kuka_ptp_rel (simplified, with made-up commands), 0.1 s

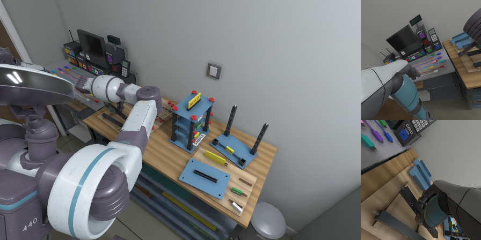R joints 113 -3 -97 79 56 -116 91, 707 159 76, -21 -42 -88, 91 -41 -2, 14, tips 22 41 153, 34 76 154, 9 75 155. L joints 57 103 -27 115 87 -53 24, 600 550 242, -1 0 -100, -100 0 1, 119, tips 21 14 152, 30 -130 154, 6 -130 154. Torso joints 433. Base. Camera -126 -452 890, 72 16 -67, 26 -96 5

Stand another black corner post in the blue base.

R: PTP_REL {A1 2.15, A2 1.29, A3 -1.45, A4 3.43, A5 3.23, A6 0.16, A7 2.49}
R: GRIP(0.0)
L: PTP_REL {A1 0.03, A2 0.15, A3 -0.12, A4 0.21, A5 -0.06, A6 0.11, A7 0.17}
